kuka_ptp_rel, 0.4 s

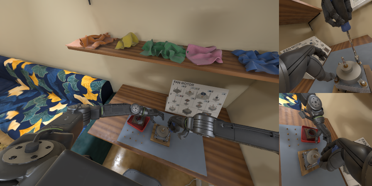R joints 84 48 -108 129 46 -51 59, 401 -71 244, -10 2 -99, 77 63 -7, 19, tips 12 22 104, 20 51 105, 5 56 105, -9 36 47, -18 35 43. L joints 45 38 -79 90 117 -18 -51, 477 6 152, -2 -52 -85, -52 73 -43, 49, tips 13 -8 104, 20 -70 106, 5 -70 105, -8 -34 55, -18 -33 50. Torso joints 841. Base. Camera 129 26 753, 66 23 -71, 33 -94 0

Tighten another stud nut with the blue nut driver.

R: PTP_REL {A1 -1.49, A2 -0.80, A3 2.22, A4 1.53, A5 -1.85, A6 -6.17, A7 6.52}
R: GRIP(4.7)
L: PTP_REL {A1 0.11, A2 0.08, A3 -0.23, A4 0.23, A5 -0.17, A6 0.24, A7 0.23}
L: GRIP(49.6)
